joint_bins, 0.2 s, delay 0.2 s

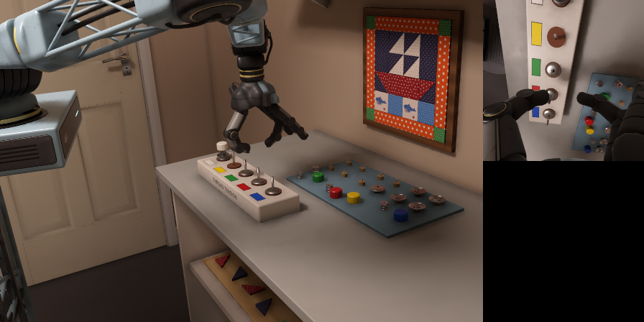R joints 40 74 77 120 -82 71 57, 596 141 117, 0 0 -100, 94 34 0, 46, tips 0 -36 157, 30 124 158, 0 33 160, -30 124 158. Torso joints 569. Base. Camera 351 -1066 541, 15 93 -35, 98 -19 -8

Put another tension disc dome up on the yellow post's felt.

128 132 127 103 132 132 79 77 128 129 128 128 128 128 128 128 128 128 128 128 127 128 128 128
